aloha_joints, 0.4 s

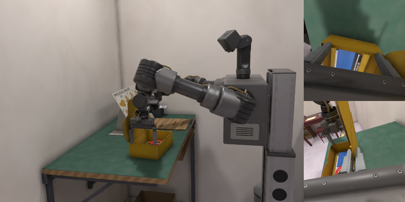R joints 88 44 -91 101 -19 26 78, 568 -69 177, 8 95 -31, 100 -8 0, 7. L joints 115 16 -115 103 -68 20 79, 512 132 86, 0 0 -100, 99 -10 0, 110. Torso joints 657. Base. Camera 97 1395 553, 27 -94 -20, -96 -27 -4
[2.008, 0.282, -2.004, 1.792, -1.187, 0.345, 1.383, 1.00, 1.528, 0.776, -1.590, 1.763, -0.331, 0.460, 1.365, 0.07, 0.657, 0.000, 0.000, 0.000]

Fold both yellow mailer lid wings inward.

[2.033, 0.374, -1.960, 1.862, -1.170, 0.368, 1.397, 0.63, 1.528, 0.770, -1.593, 1.768, -0.335, 0.439, 1.369, 0.04, 0.656, 0.000, 0.000, 0.000]
